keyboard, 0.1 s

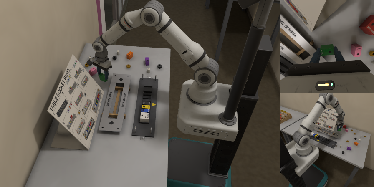R -207 1083 1321, 0 100 0, -79 0 61, 44. Base. Camera 1145, 1 68 73, 100 -1 0

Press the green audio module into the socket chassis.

> d20 r7 s14 q2 x10
